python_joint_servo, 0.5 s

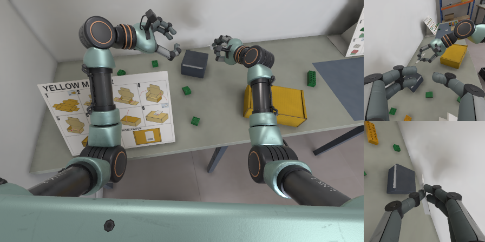R joints 31 -2 78 31 -51 -10, 757 -117 219, 79 43 -43, 54 -19 82, 0, tips 0 -5 144, 12 5 146, -12 10 146. L joints 29 -5 105 45 -86 33, 619 39 345, 50 -76 -40, -86 -41 -30, 27, tips 0 23 130, 12 -21 131, -12 -21 131. Torso joints 702. Base. Head 2 60. Camera 121 5 707, 50 2 -87, 3 -100 0
right.servo_j([0.534, -0.043, 1.353, 0.535, -0.892, -0.171])
right.gripper.move(0.000)
right.move_thumb(0.000, -0.005, 0.144)
right.move_index(0.012, 0.005, 0.146)
right.move_middle(-0.012, 0.010, 0.146)
left.servo_j([0.499, -0.084, 1.835, 0.793, -1.501, 0.573])
left.gripper.move(0.027)
left.move_thumb(0.000, 0.023, 0.130)
left.move_index(0.012, -0.021, 0.131)
left.move_middle(-0.012, -0.021, 0.131)
torso.move(0.702)
base.move(0.000, 0.000, 0.000)
head.move(0.034, 1.047)

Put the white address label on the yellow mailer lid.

right.servo_j([0.532, -0.043, 1.359, 0.535, -0.895, -0.170])
right.move_thumb(0.000, 0.002, 0.141)
right.move_index(0.012, -0.005, 0.141)
right.move_middle(-0.012, 0.005, 0.144)
left.servo_j([0.497, -0.084, 1.840, 0.792, -1.503, 0.574])
left.gripper.move(0.026)
left.move_index(0.012, -0.022, 0.131)
left.move_middle(-0.012, -0.021, 0.130)
base.move(0.016, -0.054, -0.270)
